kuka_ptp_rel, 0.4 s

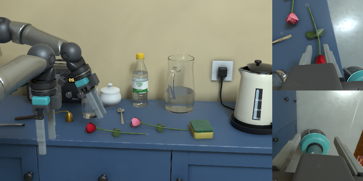R joints 109 18 -89 88 -72 97 -108, 401 3 128, 0 0 -100, 0 -100 0, 80. L joints -37 121 28 97 106 -51 18, 488 340 76, 42 -5 -91, -12 -99 -1, 26. Torso joints 82. Camera 716 -982 620, -8 94 -33, 100 8 0

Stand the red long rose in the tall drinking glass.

L: PTP_REL {A1 -5.47, A2 0.51, A3 -1.16, A4 0.70, A5 -3.44, A6 6.77, A7 2.84}
L: GRIP(20.4)
